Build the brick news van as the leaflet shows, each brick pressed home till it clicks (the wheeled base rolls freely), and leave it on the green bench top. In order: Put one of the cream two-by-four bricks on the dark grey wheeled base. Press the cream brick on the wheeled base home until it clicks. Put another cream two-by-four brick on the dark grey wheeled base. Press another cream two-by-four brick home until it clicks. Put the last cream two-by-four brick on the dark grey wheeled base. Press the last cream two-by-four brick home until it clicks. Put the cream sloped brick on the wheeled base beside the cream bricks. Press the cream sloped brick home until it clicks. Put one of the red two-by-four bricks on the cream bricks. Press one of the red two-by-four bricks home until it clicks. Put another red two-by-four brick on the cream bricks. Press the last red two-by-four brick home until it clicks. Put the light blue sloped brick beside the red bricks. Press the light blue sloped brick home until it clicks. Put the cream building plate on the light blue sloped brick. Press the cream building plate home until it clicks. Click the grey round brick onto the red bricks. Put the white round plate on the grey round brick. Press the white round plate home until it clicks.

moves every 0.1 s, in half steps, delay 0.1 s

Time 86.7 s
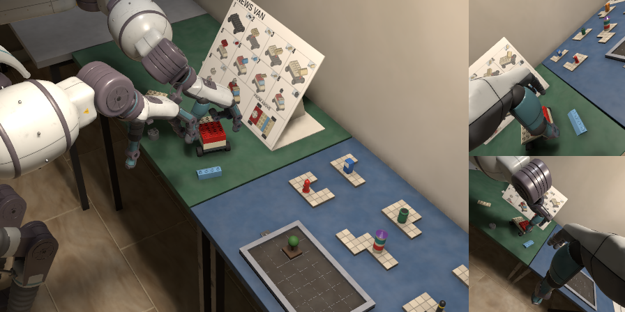C543 R461717489500600500575500566119t521486652i530630654m506630655e358665395 L488751537500600500404500470061t521498654i521387655m509446592e404696629

L490570477
L498548493
L500524500
L499512502
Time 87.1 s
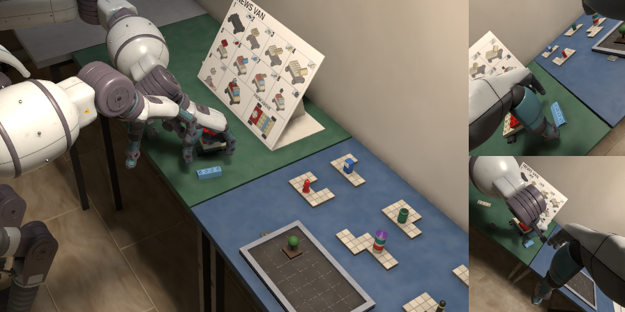C543 R461718489500600500575500566119t521486652i530630654m506630655e358665395 L486763532500600500405500470061t522498654i521387655m509446592e405703626

hold
hold
hold
L501516493500502500500i500501500e502522494
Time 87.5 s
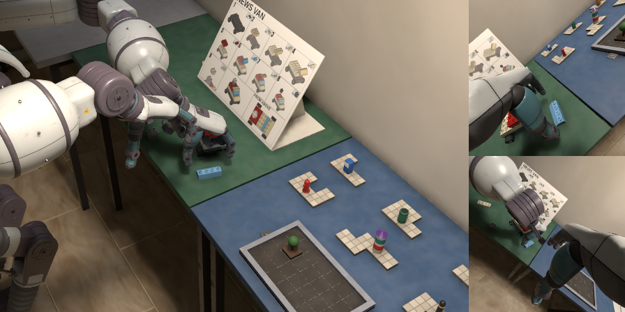C543 R461718489500600500575500566119t521486652i530630654m506630655e358665395 L486763533500600500405500470061t522498654i521387655m509446592e405703627

L500534487500504500500t500496500i500505500e502550491
L499548489t500493500i500508500e499556494
L499546494t500490500i500510500e498558493
L498534499t499490500i500510500e497552495
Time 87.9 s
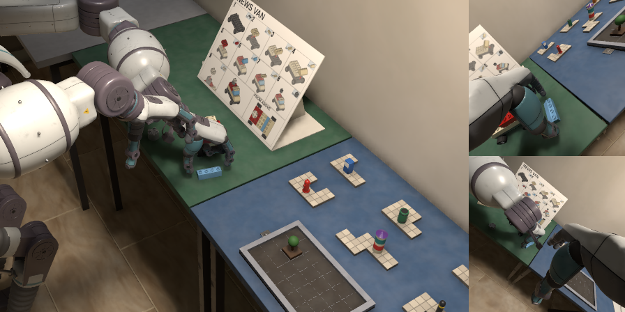C543 R461718489500600500575500566119t521486652i530630654m506630655e357666395 L486771531500600500404500472050t522491654i521395655m509446592e405713625

L498520499t499491500i500511500e497542495
Lt500491500i500505500e497520500
Lt500492500i500505500
Lt501493499i501510499m500500499
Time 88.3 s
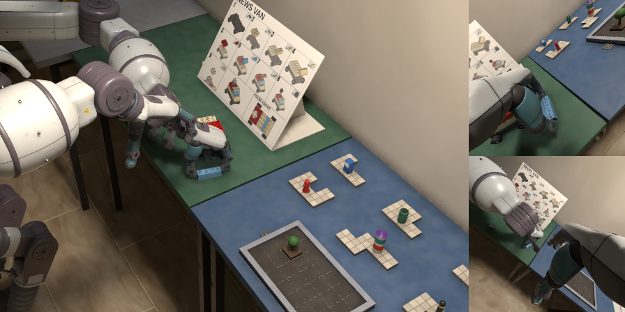C543 R461718489500600500575500566119t521486652i530630654m506630655e357666395 L486774531500600500404500472038t521483654i521403655m509446592e405719625

Lt502482497i503523496m500500496
Lt503472495i505532493
Lt502472495i504528494m500500496
L500500500i504528494m500500496
L500490500t502474496i504526495m500500496
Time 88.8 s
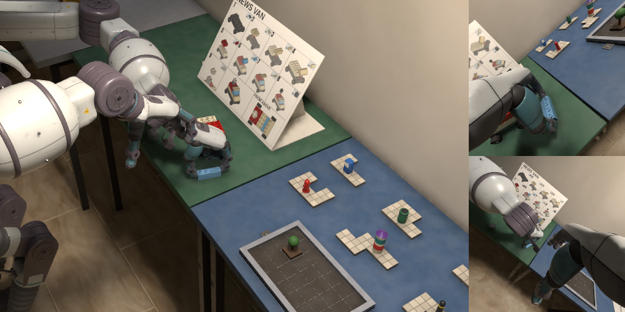C543 R461718489500600500575500566119t521486652i530630654m506630655e357666395 L486774531500600500404500472037t521483653i521406655m509446588e405719625

L500474500t502476496i504525495m500500496
L500448500t502477497i503524496m500500496
L499426504t501478497i502523496m500500496e504462501
L498408522i502522496e500444516
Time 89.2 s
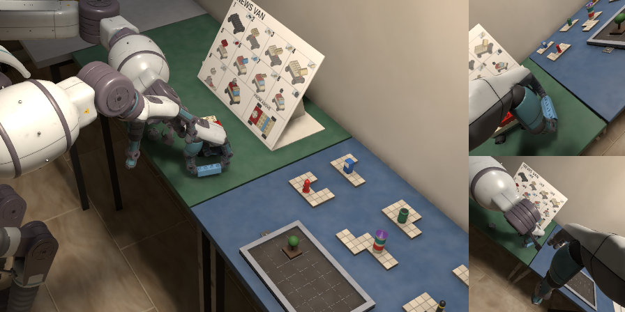C543 R461718489500600500575500566119t521486652i530630654m506630655e357666395 L486767531500600500404500472037t521483653i522406655m509446582e405714626

L496406546t501480497i503521496m500499498e491412539
L494430577500498500500i503520497m500499498e479422565
L493458602t501482498i502519497m500499498e465456585
L490486618m500499499e457492591
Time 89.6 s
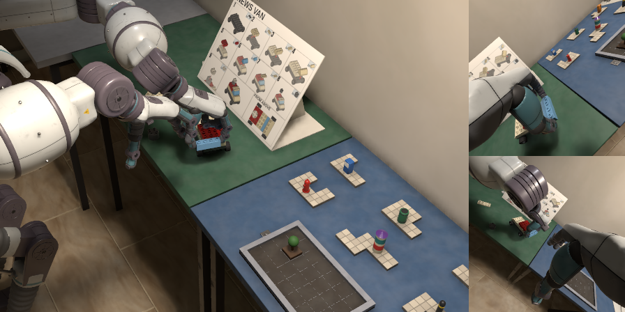C543 R461718489500600500575500566119t521486652i530630654m506630655e357666395 L485750542501600500404501471038t521483653i522406655m509445579e401701638

L490496621499498502500i502518497e452502592
L490506608e455506579
L494510587t501483498
L496516553502500501500
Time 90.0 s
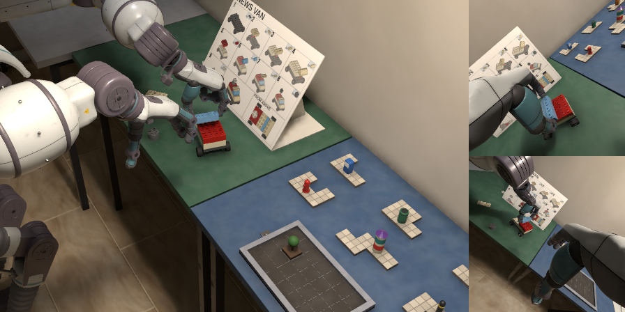C543 R461718489500600500575500566119t521486652i530630654m506630655e357666395 L483750565501600499404500470038t521484653i521406655m509444578e392702654

L498518524
L501514506
L500506503
hold
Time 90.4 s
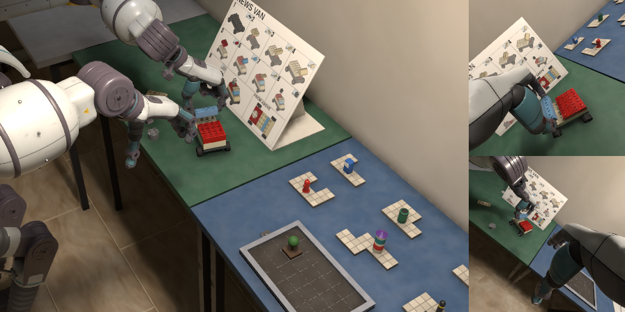C543 R461718489500600500575500566119t521486652i530630654m506630655e357666395 L483753570500600500404500470038t521484653i521406655m509444578e390703657

L499502502
hold
hold
L501500498
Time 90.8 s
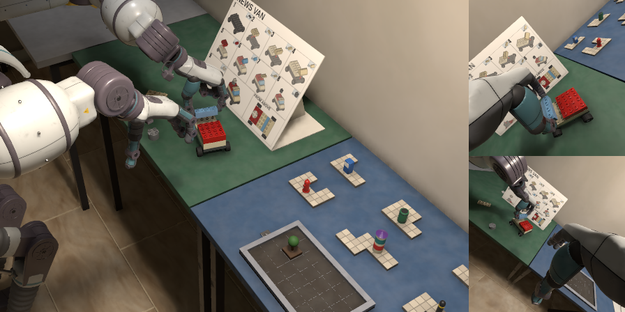C543 R461718489500600500575500566119t521486652i530630654m506630655e357666395 L483753570500600500405500470038t521484653i521406655m509444578e390704657

hold
hold
hold
L502508494
L503516490498500499500
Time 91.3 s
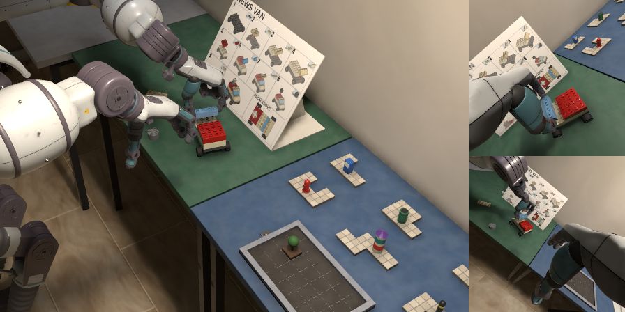C543 R461718489500600500575500566119t521486652i530630654m506630655e357666395 L483754569500600500405500470038t521484653i521406655m509444578e391704656

L504522488
L503522493
L501518496
L500514497
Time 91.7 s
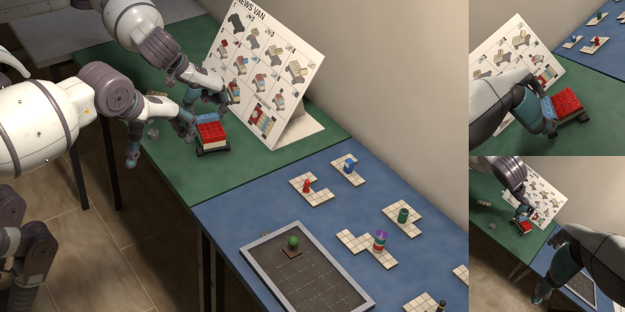C543 R461718489500600500575500566119t521486652i530630654m506630655e357666395 L483758568501600500405500470038t521484653i521406655m509444578e391707655

L500510497
L501508498
L503508497
L501510496e501498498
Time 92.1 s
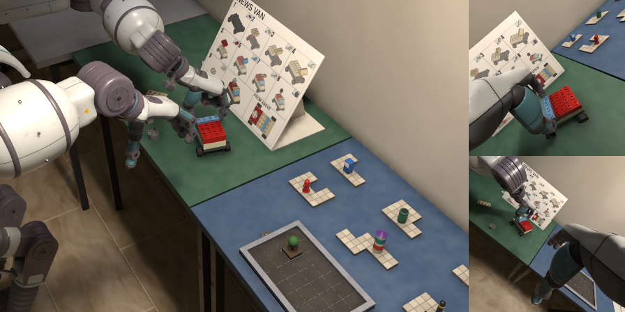C543 R461718489500600500575500566119t521486652i530630654m506630655e357666395 L484759568501600499405500470038t521484653i521406655m509444578e391708655

L500512497
L500512500
hold
Lt501481498i502519497
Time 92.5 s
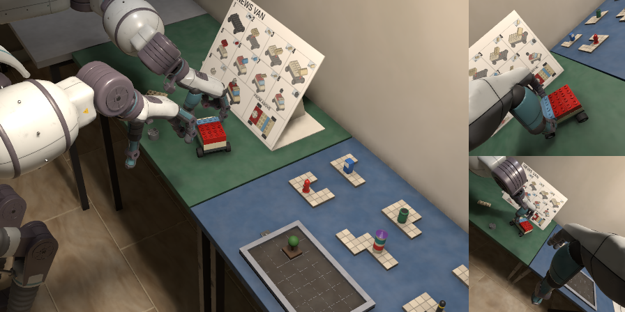C543 R460717489500600500575500566119t521486652i530630654m506630655e357666395 L484760567501600499405501470038t521484653i521406655m509444578e392708655

hold
hold
L500508500t500490499i501510499
L500504500t500501500i500501500
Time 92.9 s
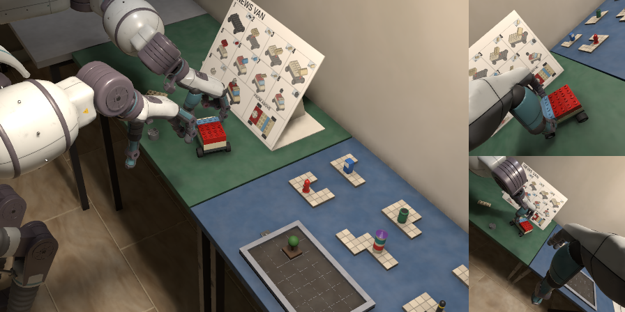C543 R460718489500600500575500566119t521486652i530630654m506630655e357666395 L484760567501600499405501470039t521484653i521405655m509444578e392708655

L500502500i500499500
L500500500
L500496500t501500500i500499500
L500488500t500501500i500499500
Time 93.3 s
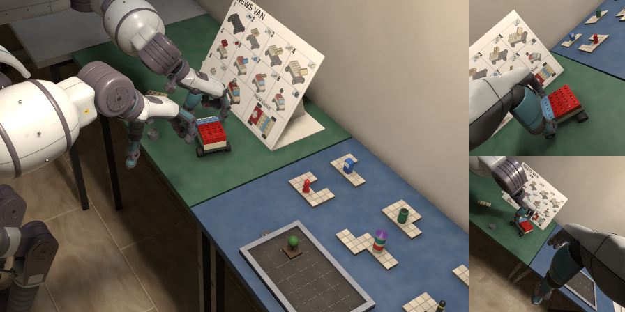C543 R461718489500600500575500566119t521486652i530630654m506630655e357666395 L484760567501600499405500470042t521486653i521404655m509444578e392708655

L500470500t500505500i500495500m500500501
L503456503t500508500i500490500m500501506
L527462508t500509500i500488500m500500507e506474492
L552480516t500509500i500489500m500500507
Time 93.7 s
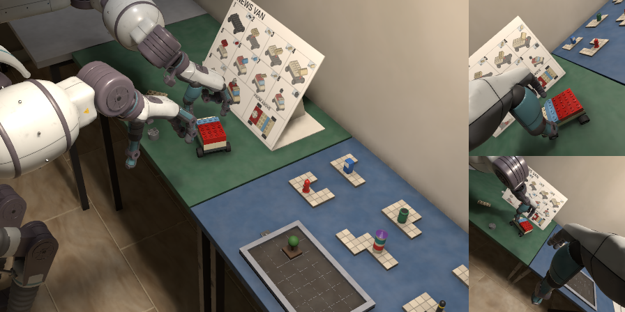C543 R460717489500600500575500566119t521486652i530630654m506630655e357666395 L487753568501600500404501470056t521495653i521392655m509445585e392704654

L565498519502500501500i500493500m500500507
L562510519t500502500m500501506
L540516511t500499500m500501505
L518520507
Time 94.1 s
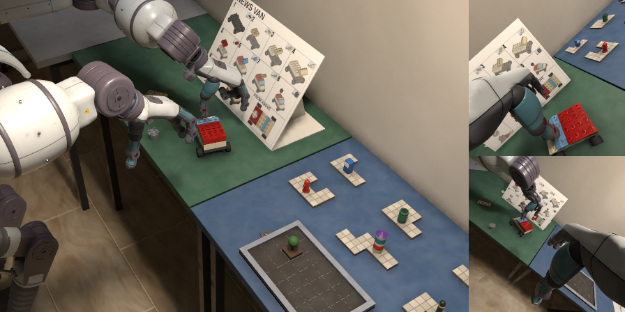C543 R461718489500600500575500566119t521486652i530630654m506630655e357666395 L497754571499600500405500470061t521498653i521387655m509446591e395705650

L507526503e501510498
L510536503e500516497
L512548504e500522497
L510554503t501494501e498526499
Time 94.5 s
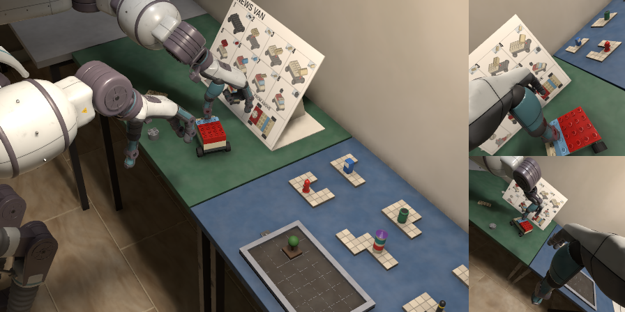C543 R460717489501600500575500566119t521486652i530630654m506630655e357665395 L499756571497600498405497471067t520504652i521387655m509446593e395706648

L506552502t502492501e497522503
L503550503t503490502
Lt503489502
Lt503487502
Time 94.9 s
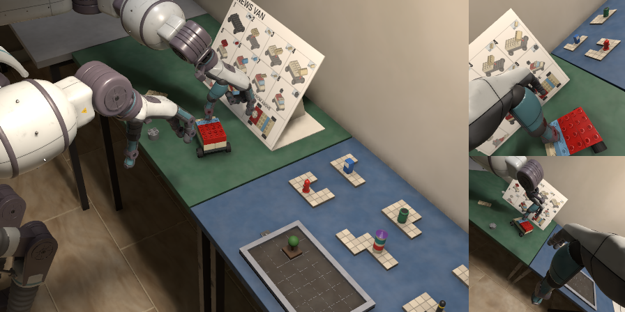C543 R460717489501600500575500566119t521486652i530630654m506630655e358665395 L499757571494600496405493471067t520504652i521387655m509446593e396706647

L500542503t503485502
L496530502t503484502
L492516501t503483501
L489498501t502484501
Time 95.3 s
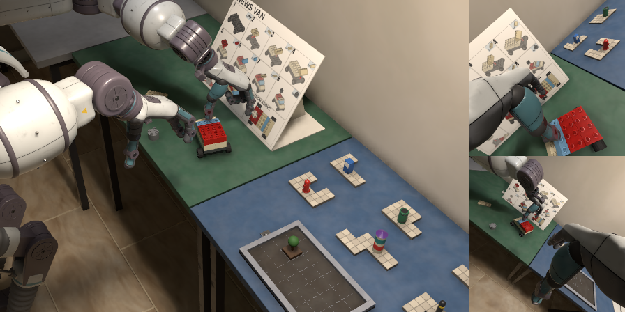C543 R460717489501600500575500566119t521486652i530630654m506630655e357665395 L498757571494600497405493471063t522500653i521387655m509446593e396706648

L492484501t501485501
L497476500t500490501
L504472498t499502500e499478502
L508474499t498509500
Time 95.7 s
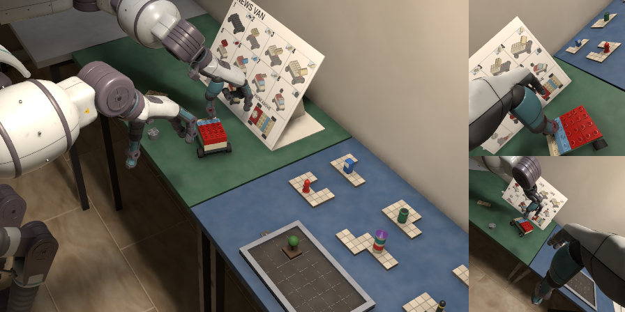C543 R461717489500600500575500566119t521486652i530630654m506630655e357665395 L498752571500600500405500470052t523489654i521387655m509446593e395704649

L510476500t498509499
Lt499506499
hold
L500500500
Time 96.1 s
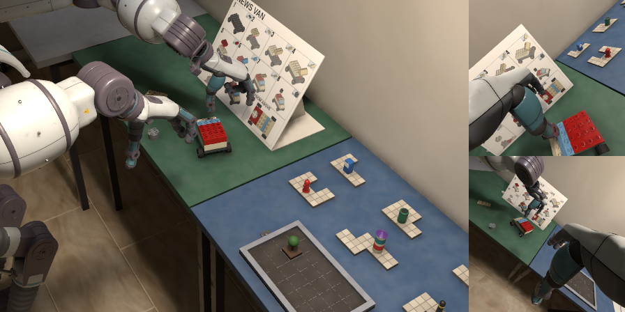C543 R461718489500600500575500566119t521486652i530630654m506630655e358665395 L499750571500600500405500470060t521497653i521387655m509446593e395702649

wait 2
Lt500502500i500497500
Lt500507501i500492500
Lt500512500i500488499
Lt501513499i501488498
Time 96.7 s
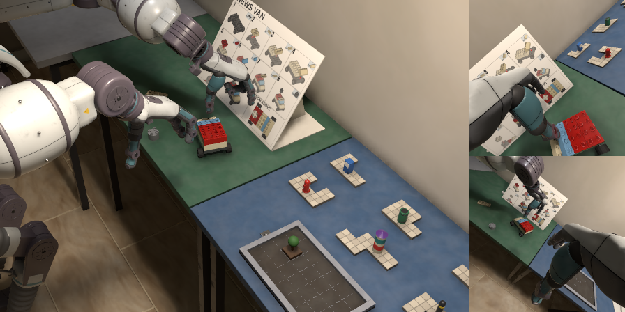C543 R461718489500600500575500566119t521486652i530630654m506630655e358665395 L499749571500600500405500470076t521507653i521376654m509446593e395702649

Lt501509498
hold
hold
hold
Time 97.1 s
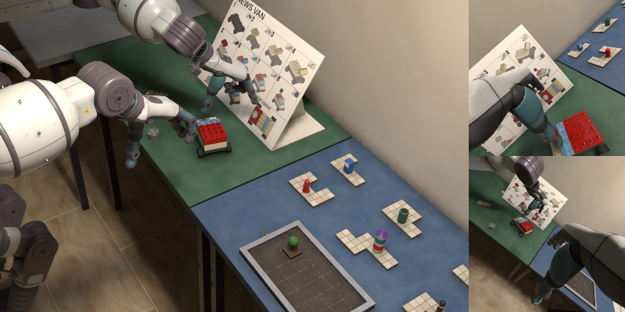C543 R461718489500600500575500566119t521486652i530630654m506630655e358665395 L499749571500600500405500470085t522514652i522371653m509446593e395702649

L491504508500502500500t500494501i500502500
L479508517500508500500t500490501i500505501
L465512531500524500500t499488501i499507501
L455516541499544502500t499489500i499509501e447516578
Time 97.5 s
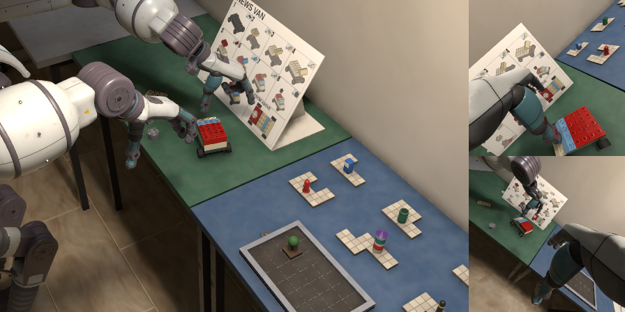C543 R461718489500600500575500566119t521486652i530630654m506630655e357665395 L496751574501600501403501477072t522504653i522376654m509446593e392703654

L445520546499560502500t500490500i500510501e433520590
L441520548499570502500t500490500i500510500e426526589
L441518548497574503500t500491499i500510500e426528579
L441522548497576503500t500490494i500510499e429532569
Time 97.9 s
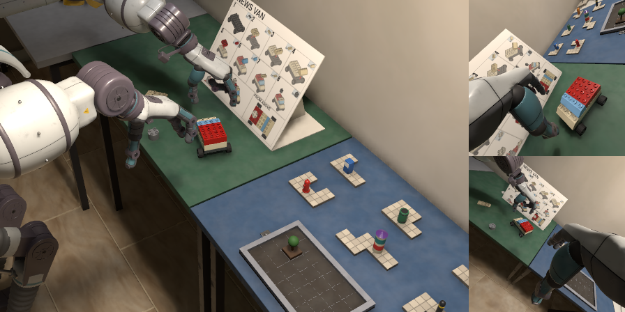C543 R461718489500600500575500566119t521486652i530630654m506630655e357666395 L484754583501600501403500523053t522491653i521390655m509446593e378707671

L444520547497576503500t501490489i500510493
L442520546497576503500t500497495i501508492
L442520546497576503500t500500498i501505492
L442520546497578503500t501498496
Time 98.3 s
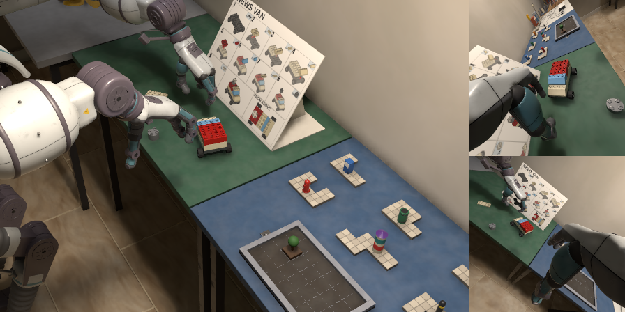C543 R461718489500600500575500566119t521486652i530630654m506630655e357666395 L472758593501600501428500569039t522483646i522402646m509446593e367715681

L441520548497578503500t501494495i500501502m500500499
L442518546497576503500t500499497i500500498m499500500e481534508
L442520546499576504500t499499500i500502498e490526502
L444520547500576503500t500497501i501505498m500500497e501520496
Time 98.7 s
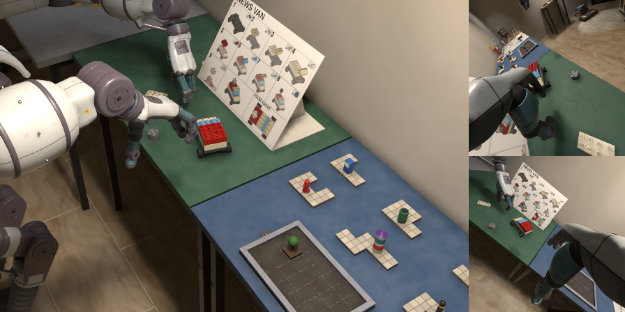C543 R461718489500600500575500566119t521486652i530630654m506630655e357666395 L461762602501600500473501596035t523480641i523403644m508446592e361722684

L442520546500576503500t500501499i500500498m500500501e502516494
L442518546499574504500e505510494
L441524548501562506500i500497499m500500502e493510502
L442530546502544504500e481512511
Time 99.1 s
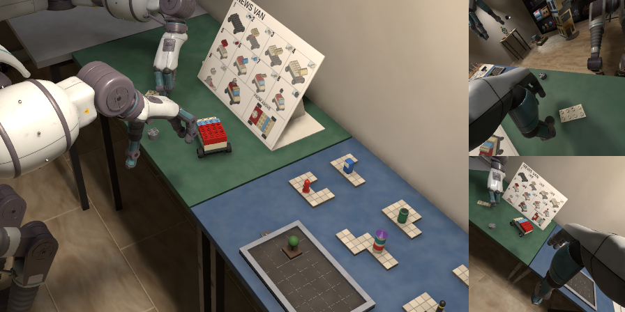C543 R461718489500600500575500566119t521486652i530630654m506630655e357666395 L449767612501600499522501598035t523480640i523404642m508446593e360726684

L460528534500524503500e481510511
L478524518500510503500
L493516505
L500510500
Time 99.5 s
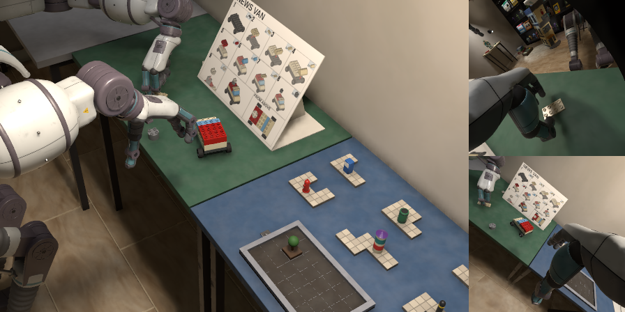C543 R461718489500600500575500566119t521486652i530630654m506630655e357666395 L443771617500600499532501595036t523481640i523403642m508446593e357728686

hold
hold
hold
L496512502t501496494i501503494
L493524505503500500500t502493493i502507493
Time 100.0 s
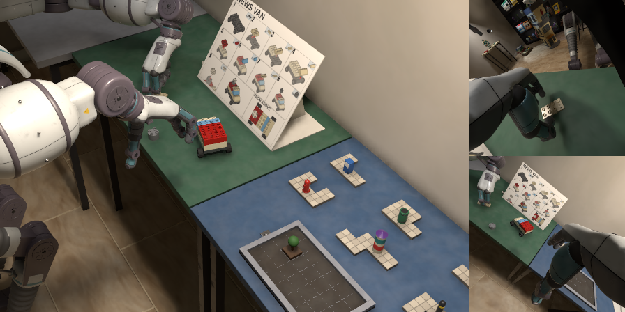C543 R461718489500600500575500566119t521486652i530630654m506630655e357666395 L443772617500600499532500595035t523480640i523403642m508446593e357728686

L493532505t502490494i502509494
L497530503t500490498i501510498
L497522500i501510500
L500512500t500496500i501505500
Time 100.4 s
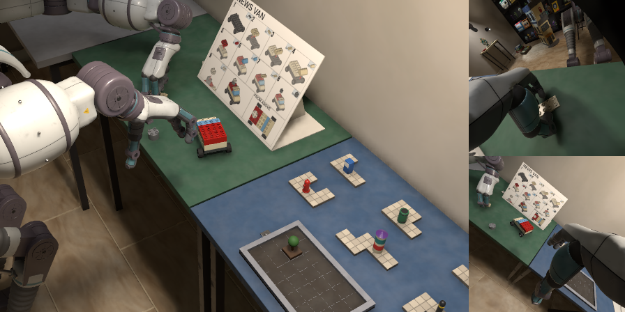C543 R461718489500600500575500566119t521486652i530630654m506630655e357666395 L442778617500600501532499595018t524469633i525415635m508446593e356731686

L500504500t501496500i501505500
L500504500t500503500i500501500
Lt500502499i500503499m500500498
Lm500500497
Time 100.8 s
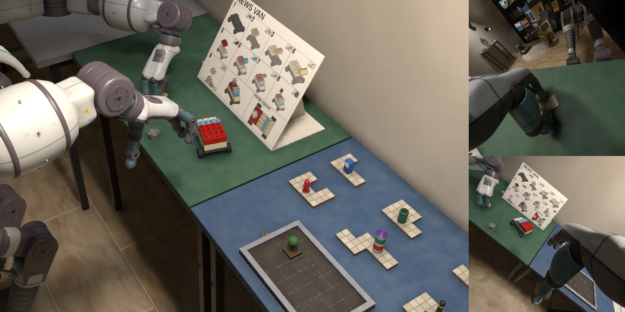C543 R461718489500600500575500566119t521486652i530630654m506630655e357666395 L442779617500600501532499595015t524468633i526420635m508446593e356732686

Lt501498499i501504499m500500497
Lm500500498
hold
Lt500498499m500500499
L500500500
L500488500m500500499
L501470498i500504499
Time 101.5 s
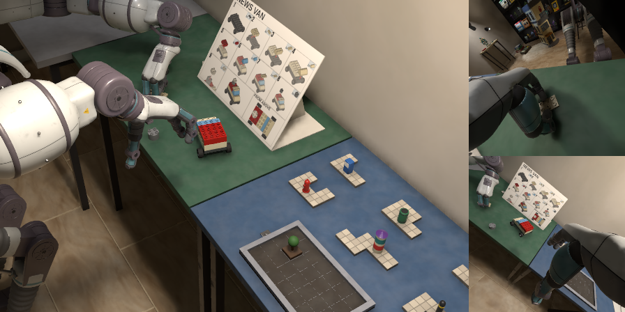C543 R461718489500600500575500566119t521486652i530630654m506630655e357666395 L442778617500600501532499595013t525467633i527421635m508446589e356731686

L513446484501496498500t499497499i500505499m500500499e517468498
L527432463501490498500t500497499i501506498m500500498e532460489
L550434435500480500500t500496499i501507498e548464475
L566450415500468500500t500495498i501508497m500500498e557476464
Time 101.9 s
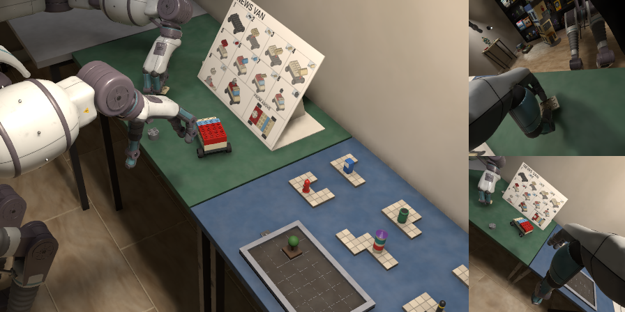C543 R461717489500600500575500566119t521486652i530630654m506630655e358665395 L446768613500600501528499596013t524467634i526421635m508446587e361725683

L576462405500462500500m500500498e563478456
L579466402501462498500t500494497i501508497m500500497e564474452
L580466400500462497500t500493496i502509496m500500497e561474449
L579468399500462497500m500500496e561472446
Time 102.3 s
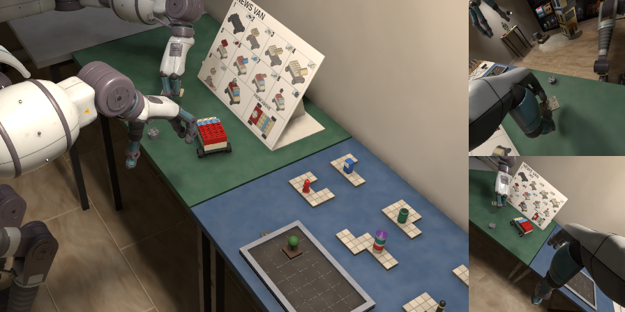C543 R461718489500600500575500566119t521486652i530630654m506630655e358665395 L461759593499600502503498600013t525467634i526421636m508446584e375719673

L579468399500460497500t500494497i501508497e558472444
L577470400500462497500t500495497m500499497e559470440
L573474410498470496500e553468440
L563484422498480496500m500499498e544452448
